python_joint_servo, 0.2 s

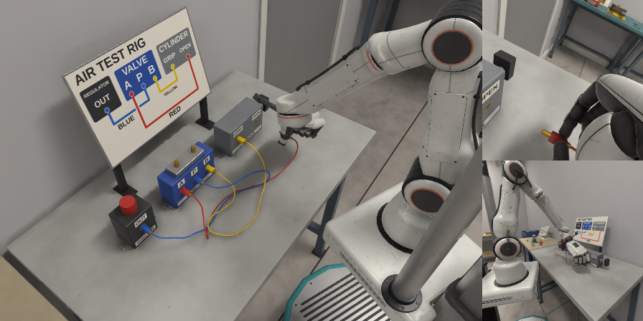R joints -26 7 135 -72 54 128, 509 70 58, 19 8 -98, 39 -92 0, 0, tips 25 51 155, 26 79 157, 10 64 90, -15 61 80, -31 59 73. Torso joints 530. Base. Camera -209 670 957, 58 -34 -74, -51 -86 0
arm.servo_j([-0.462, 0.122, 2.353, -1.264, 0.940, 2.239])
arm.gripper.move(0.000)
arm.move_thumb(0.025, 0.051, 0.155)
arm.move_index(0.026, 0.079, 0.157)
arm.move_middle(0.010, 0.064, 0.090)
arm.move_ring(-0.015, 0.061, 0.080)
arm.move_little(-0.031, 0.059, 0.073)
torso.move(0.530)
base.move(0.000, 0.000, 0.000)

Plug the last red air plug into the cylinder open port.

arm.servo_j([-0.455, 0.176, 2.287, -1.252, 0.939, 2.197])
arm.move_thumb(0.028, 0.071, 0.144)
arm.move_index(0.030, 0.061, 0.146)
